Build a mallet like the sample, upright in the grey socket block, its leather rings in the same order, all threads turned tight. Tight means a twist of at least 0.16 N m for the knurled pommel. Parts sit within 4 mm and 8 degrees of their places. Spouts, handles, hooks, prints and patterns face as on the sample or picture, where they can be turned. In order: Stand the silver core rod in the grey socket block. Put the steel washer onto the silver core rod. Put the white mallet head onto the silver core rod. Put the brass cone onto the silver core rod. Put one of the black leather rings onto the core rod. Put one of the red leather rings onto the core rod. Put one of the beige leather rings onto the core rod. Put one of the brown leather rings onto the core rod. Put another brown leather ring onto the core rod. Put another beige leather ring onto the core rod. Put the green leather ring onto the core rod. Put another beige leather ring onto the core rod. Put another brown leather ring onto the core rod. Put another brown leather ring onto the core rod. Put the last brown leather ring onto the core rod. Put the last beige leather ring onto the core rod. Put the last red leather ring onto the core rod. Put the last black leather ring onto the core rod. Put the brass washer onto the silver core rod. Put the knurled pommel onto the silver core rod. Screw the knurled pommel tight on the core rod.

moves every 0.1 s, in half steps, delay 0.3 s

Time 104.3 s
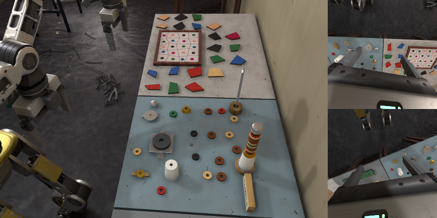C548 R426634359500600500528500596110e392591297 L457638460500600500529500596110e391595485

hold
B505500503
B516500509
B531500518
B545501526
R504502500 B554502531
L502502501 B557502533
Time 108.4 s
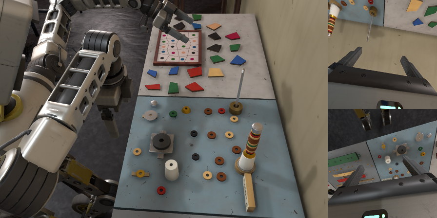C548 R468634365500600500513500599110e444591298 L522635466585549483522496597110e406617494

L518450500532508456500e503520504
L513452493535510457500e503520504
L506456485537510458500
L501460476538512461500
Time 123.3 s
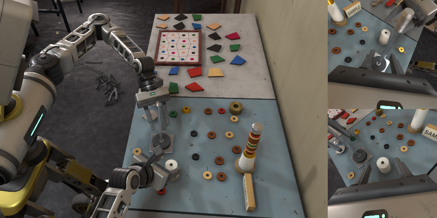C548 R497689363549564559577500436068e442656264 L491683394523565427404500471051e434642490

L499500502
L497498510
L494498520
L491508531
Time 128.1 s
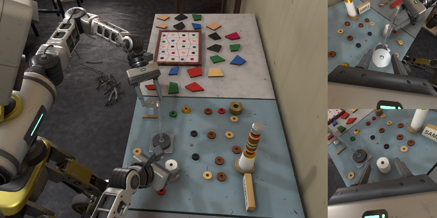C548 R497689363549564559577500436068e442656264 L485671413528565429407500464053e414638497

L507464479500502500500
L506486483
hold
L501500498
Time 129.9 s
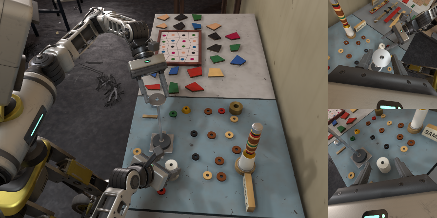C548 R497689363549564559577500436068e442656264 L491651395525565428406499466053e435636490

hold
L500500500
hold
L500500500502500501500
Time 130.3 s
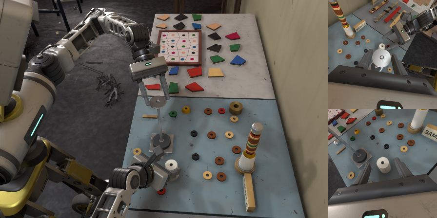C548 R497689363549564559577500436068e442656264 L491653394525565428406499466053e435636490

R502504501 L501508498513500505500
R503512504 L503514495525500508500
R505522507 L503518495525500508500
R506530510 L501518498513500505500
R508536511 L499518502498500499500
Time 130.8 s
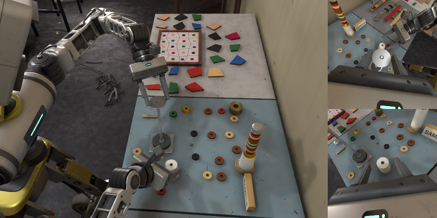C548 R497690363549564559577500436068e442656264 L491653394524568431406499466053e437635489

R508536511 L498522504485500494500
R508532511 L498532504479500493500
R507526508 L498544504477500493500
R504518506 L498564504
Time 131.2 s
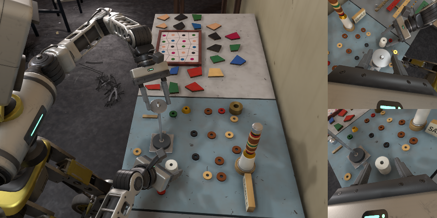C548 R499697365549564559577500436068e442661267 L491658394522574437406500466053e439636488

R501510503 L499578502495500497500
R502506501 L500584500
L499586502
R500500500 L501586503
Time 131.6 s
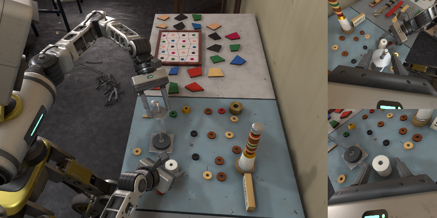C548 R500701367549564559577500436068e443663269 L491667395525565428406499466053e433640491

L500584500
L500578500
L499566502e510508494
L499548502e510504494
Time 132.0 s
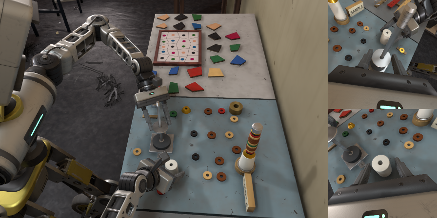C548 R500702367549564559577500436068e443664269 L491686395525564427406500467053e432644491

L502528501e507506495
L500514500e501508498
hold
hold
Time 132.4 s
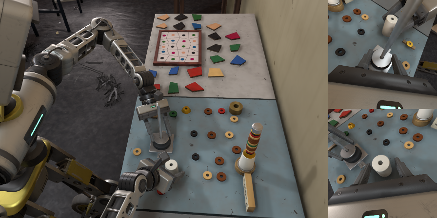C548 R500702367549564559577500436068e443664269 L491701395525564428406500467053e434647489

hold
hold
L498500499
hold
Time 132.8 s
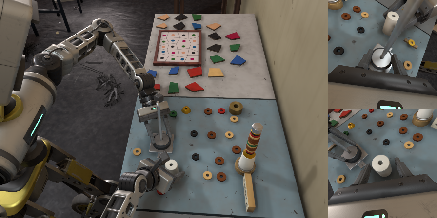C548 R500702367549564559577500436068e443664269 L491702395526564428406500467053e434648489

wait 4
L498500499
hold
hold
hold
R500500500500500500460 L500500500502500501511
R500500500500500500460
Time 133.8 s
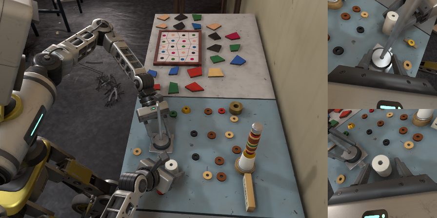C548 R500702367549564559577500436068e443664269 L491702394526564428406500467053e434647490

R500500500500500500460 L500500500500500500500
R500500500500500500490
R500494500500500500490 L498498504
R499482502500500500490 L495494509
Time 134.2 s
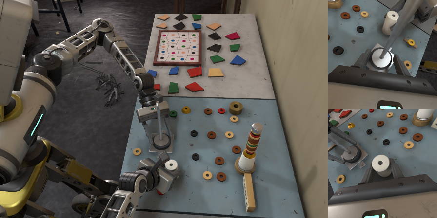C548 R500702367549564559577500436042e443664269 L491702394525565428406500466064e434647489

R498458508 L496488521
R494434520 L497478537
R492416529e528458516 L514476552500504500500
R484410535 L542478558502510501500
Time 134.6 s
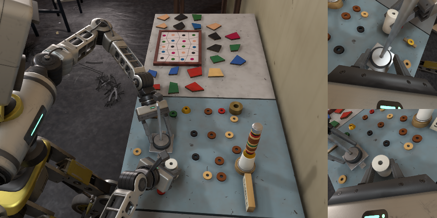C548 R500700367549565559577500436042e443663269 L490701396525565428406500467064e433647490

R480408535 L561482561504518502500
R471408535 L563486562506526501500
R467408530 L558490566504530500500
R461410527 L552494569504530500500
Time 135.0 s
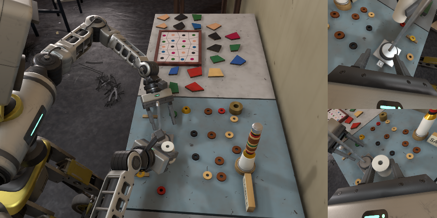C548 R497679374549564559577500436042e449653273 L497696409520566427404499473064e430645492

R457414523e516444517 L547500576507530499500
R452416518 L543504578507530499500
R456422516 L535508572504526500500
R463434515 L526512563504518500500
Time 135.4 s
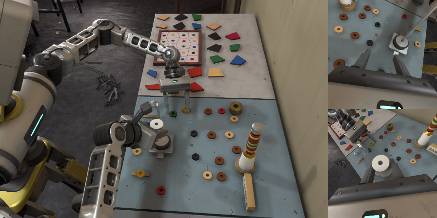C548 R490662379549564559577500436042e453646277 L508694422505568427400500493064e437647488

R475452514 L517516545504510500500
R491472513 L508516524
R502488510 L503514511
R504496506 L501508503
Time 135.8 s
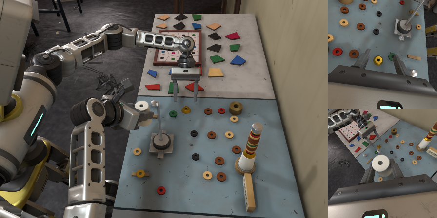C548 R481647383549564559577500436042e455634281 L515696436493570429400500510064e446649482

hold
hold
hold
R504500505
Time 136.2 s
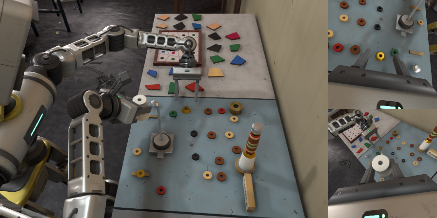C548 R481644385549564559577500436042e456632284 L515698438492571430401500510064e448649480

R510500512
R518500523
R526500532
R531500536501500498500
R532498539
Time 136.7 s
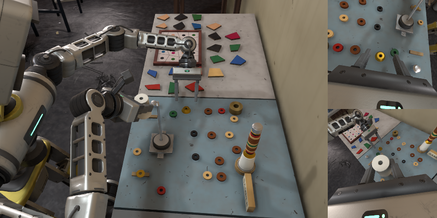C548 R482644386549564559577500436042e457632285 L515698438492571430401500510064e448649480

R529498535
R524500528
R515500519
R508500511
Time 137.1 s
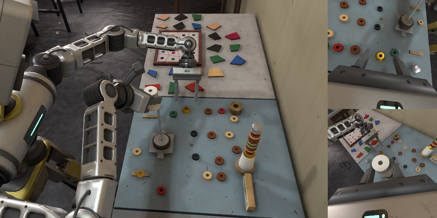C548 R490644395549564559577500436042e460631294 L515698438492571430401500510064e448649480

R503504504
R500510500
R500508500
hold
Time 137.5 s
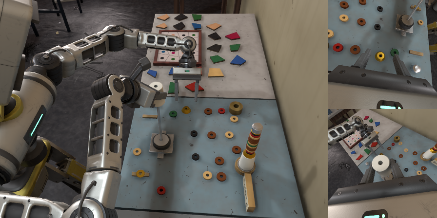C548 R492645398549564559577500436042e460632297 L515698438492571430401500510064e448649480

hold
hold
R502506501496500503500 L499502493500500500460
R503514504493500505500 L499504484500500500460
R503516504495500506500 L498510470500500500474
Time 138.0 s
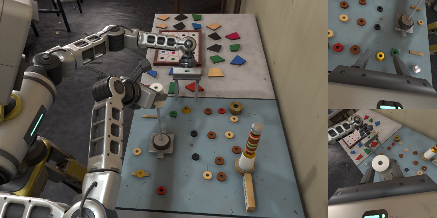C548 R492646398550564559577500436042e460632297 L515698438492571430401500510064e448649480

R504516502 L495518461e500498500
R500518500501500498500 L496532464
R498522499504500497500 L498538477
R497532496505500496500 L498532490
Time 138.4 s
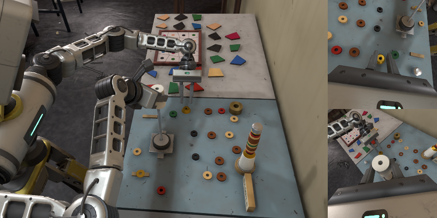C548 R492648399547567557577500436042e461632299 L515699435492571430401500510016e448650480

R498546495505500496500e498528483 L499522502
R496562498504500497500e495536484 L503510508
R498578499e496544487 L502504517
R501584498 L506500532
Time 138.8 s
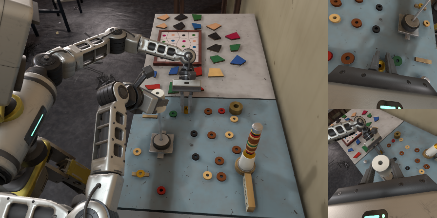C548 R492654398549566558577500436042e461636297 L514706429492571430401499510016e449652479

R500582500 L507500548
R500584500 L506502557
R500582500 L507504564
R500576500 L509504556
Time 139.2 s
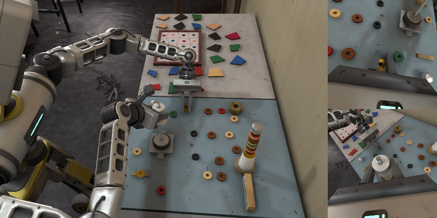C548 R492672398549564559577500436042e459648294 L515707434492570429401500510016e450652479

R500566500e491536500 L511504544
R500548500e494522499 L509504530
R501528498e496514500 L507504522
R500512500e498506499
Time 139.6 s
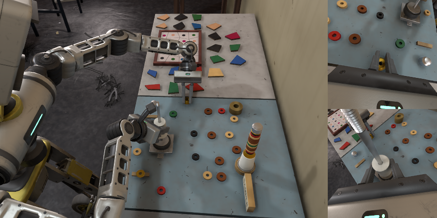C548 R492687398549564559577500436042e458657294 L517707445493570429401500510016e451652477

hold
hold
hold
R500500500500500500511 L501504503503500499538
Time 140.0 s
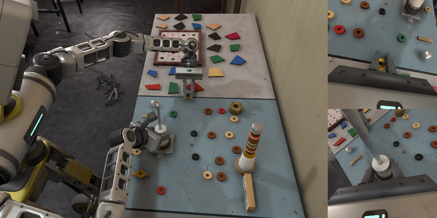C548 R492695398549564559577500436042e457660294 L518707449493570429401500510016e453653475

hold
hold
hold
hold
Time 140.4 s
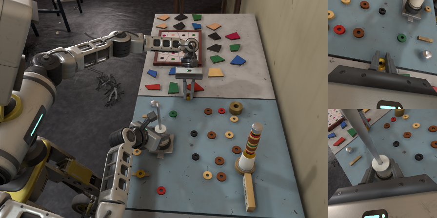C548 R492694398549564559577500436053e457660294 L518707449493571430401500511016e453653475

hold
hold
hold
R497498496 L501498507
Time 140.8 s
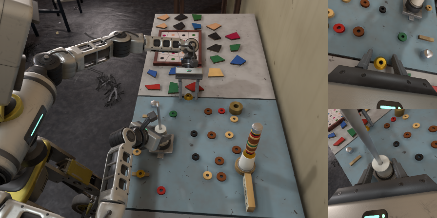C548 R492695398549564559577500436053e457660294 L518708450493571430401500510054e453653475

R492496489 L502498521
R482492477 L502500526
R471488465 L502502517
R478488446 L501506507
R504492428499500502500 L501510503
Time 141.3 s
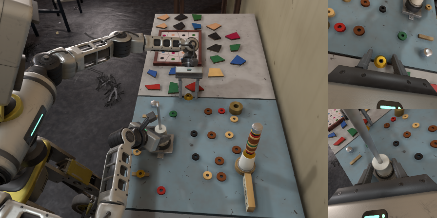C548 R491694397549564559577500436053e456660293 L518708452493571430401500510054e454653474

R540498431496500503500e482470443 L500510500
R577506452495500504500e498462474 L500506500
R596514475493500505500
R604518491493500505500
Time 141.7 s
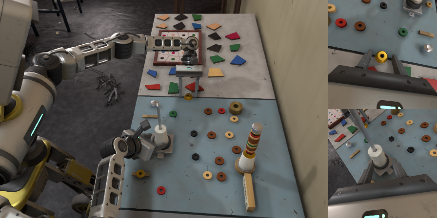C548 R488692386549564559577500436053e453659282 L519709454493571430401500510054e455653473

R595520504495500504500
R580522510496500503500
R557524511
R531522509
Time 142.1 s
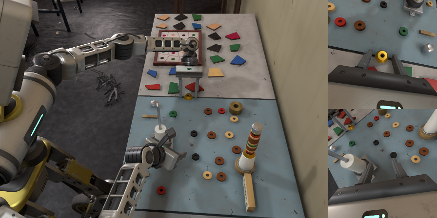C548 R507694379547569556577500436053e454652282 L519709454493571430401500510054e456654472

R513516505
R504508502
hold
R499500502
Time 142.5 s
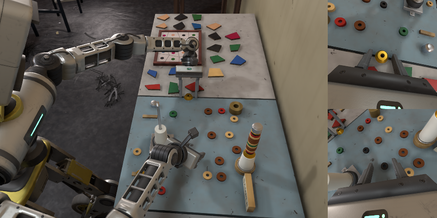C548 R520699381546570555577500436053e457653290 L519709454493571430401500510054e456654472

R500500500499500502500
hold
hold
L500502500500500500460
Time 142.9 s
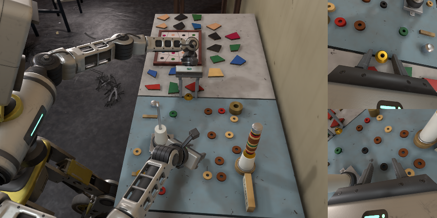C548 R520700381546570555577500436053e457654290 L519709454493571430401500510054e456654472

L500502500500500500460
L500502500500500500460
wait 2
L500502500500498500462
hold
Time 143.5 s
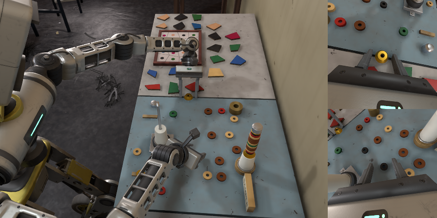C548 R520700381545571554577500436053e457654290 L519709454493571430401500510045e456654472

hold
L499494497
L498480495
L496458482
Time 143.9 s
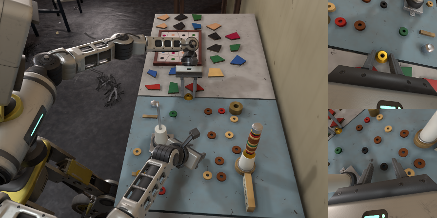C548 R520700381545571554577500436053e457654290 L519709454493571430401500510037e455654473

L488436462500496500500
L479426444500490500500
R500500500 L471422433498484499500
L465422428498480499500
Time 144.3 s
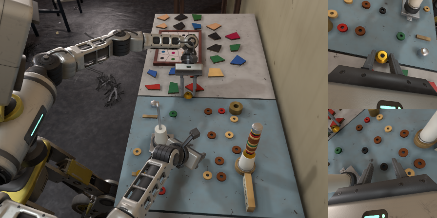C548 R520700381545571554577500436053e457654290 L517701450494571430400500509037e450650478

L462424426497480501500
L459426427497480501500
L457426431498480499500
L453426433500480500500
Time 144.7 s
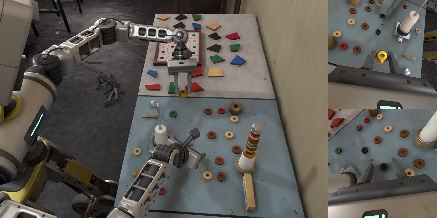C548 R520700381545571554577500436053e457654290 L510685435504571430400500495037e438644488

L452428432499480502500
L449428433499480502500
L447428437499480502500
L449432442500484500500
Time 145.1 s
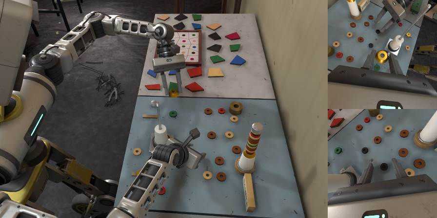C548 R520700381545571554577500436053e457654290 L502671422514571431402501481037e431640492

L455442448500488500500
L468456457
L483474467497498501500e513488493
L496488478
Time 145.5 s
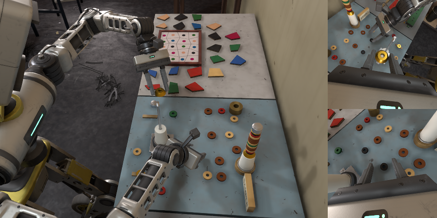C548 R520700381545571554577500436053e457654290 L491656409523571434405501468037e428638493

hold
hold
L500500500
hold
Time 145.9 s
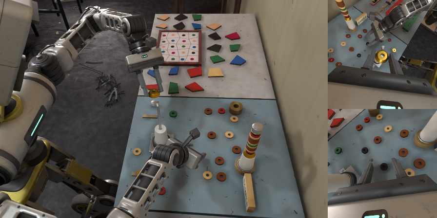C548 R520700381545571554577500436053e457654290 L488651402524571433406500467037e431635492

L500500496
L503500490
L507502481
L510502471
L511502470
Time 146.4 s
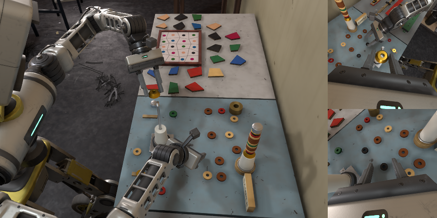C548 R520700381545571554577500436053e457654290 L488651402524571433406500467037e431635491

L507502477
L505504487
L503508495
L500510500
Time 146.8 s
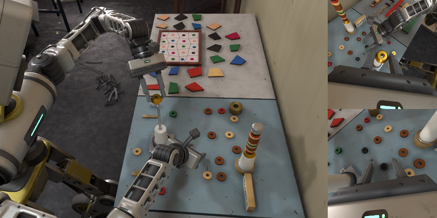C548 R520700381545571554577500436053e457654290 L490652396524571433406500467037e436635489

hold
hold
L500500500502500501500
hold
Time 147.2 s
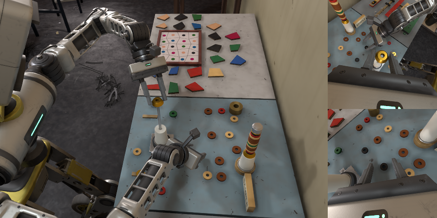C548 R520700381545571554577500436053e457654290 L490653395524571433406500467037e438635488

hold
R502504501500500500490 L501506498506500501500
R501510503 L502512496510500503500
R503522504 L502516496510500503500
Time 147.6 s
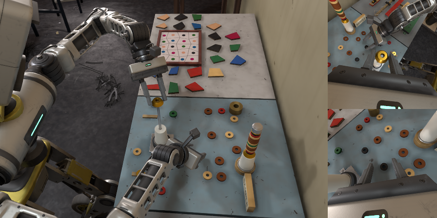C548 R520700381545571554577500436053e457654290 L490654395523571434406500467037e438635488

R503528504 L501516498
R503528504 L500518500500500500500
R503524504 L499522502494500499500
R503518504 L498534504490500497500
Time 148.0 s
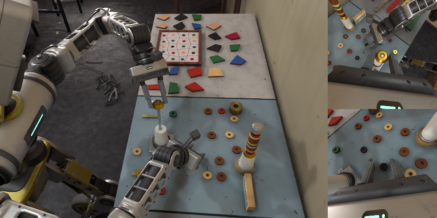C548 R521703382545571554577500436043e457655291 L491656394522575438406501467037e440635487

R501512503 L498550504490500497500
L499568502
L499580502
L499580502
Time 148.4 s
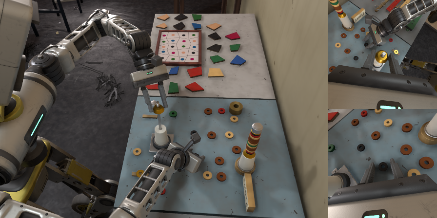C548 R521708383545571554577500436043e457658293 L491663395523572435406500467037e438637488

L499570502
L500550500
L500530500
L500514500
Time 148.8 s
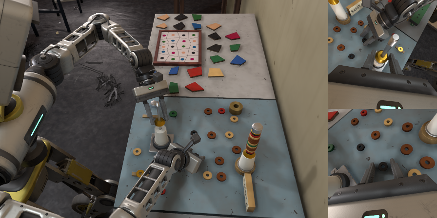C548 R521708382545571554577500436043e457658293 L490679395523571434406500467037e435641490

hold
hold
R500500500500500500460 L500502500500500500511
R500500500500500500460
